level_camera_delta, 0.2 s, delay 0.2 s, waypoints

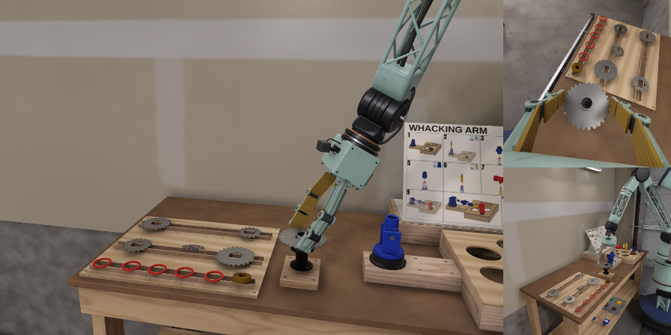R 123 410 886, -49 87 -2, -5 0 100, 114. Base. Camera 519, 0 27 96, 100 -1 0

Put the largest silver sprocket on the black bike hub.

R500516500500501501511 B500500500
